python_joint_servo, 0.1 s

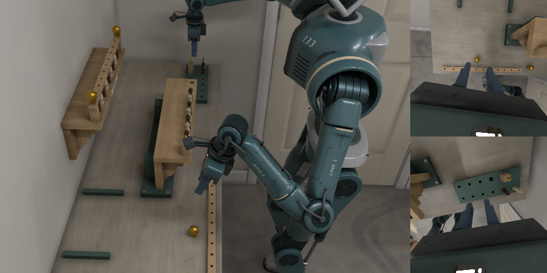R joints 69 71 -76 90 83 -84 18, 453 -440 183, 0 0 -100, 1 -100 0, 26. L joints 10 35 9 129 44 -115 9, 397 329 223, 35 -5 -94, -17 -99 0, 36. Torso joints 484. Base. Camera 376 1170 1094, 1 -77 -64, -100 -3 2
right.servo_j([1.210, 1.238, -1.324, 1.569, 1.456, -1.474, 0.314])
right.gripper.move(0.026)
left.servo_j([0.178, 0.611, 0.151, 2.251, 0.765, -2.007, 0.164])
left.gripper.move(0.036)
torso.move(0.484)
base.move(0.000, 0.000, 0.000)

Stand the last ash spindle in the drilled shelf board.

right.servo_j([1.160, 1.289, -1.320, 1.478, 1.471, -1.414, 0.175])
